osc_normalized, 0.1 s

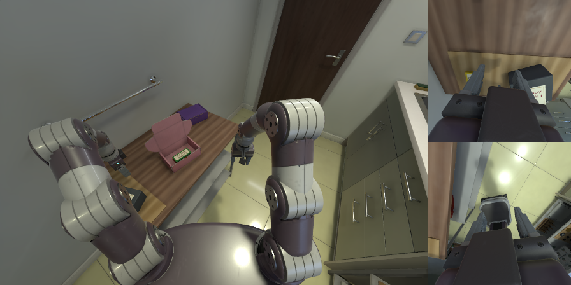R 440 -128 140, 1 0 -100, -1 -100 0, 64. L 406 456 120, 2 1 -100, -67 -74 -3, 64. Base. Head 0 48. Camera 21 1 756, 67 0 -74, 0 -100 0

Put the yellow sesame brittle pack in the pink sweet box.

[0.000, 0.002, 0.000, 0.000, 0.000, 0.000, -0.36, -0.038, 0.164, -0.002, 0.018, -0.005, 0.025, -0.36, 0.000, 0.000, 0.000, 0.000, 0.000]
